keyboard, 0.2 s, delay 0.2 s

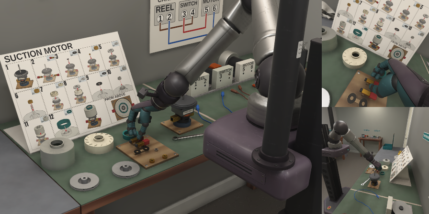R -65 764 1415, -20 97 -16, -63 0 78, 19, tips 15 30 124, 24 63 125, 6 64 125, -10 40 67, -22 39 60. Base. Camera 808, 1 43 90, 100 -2 0

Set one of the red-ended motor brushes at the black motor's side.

> f1 s1 x1
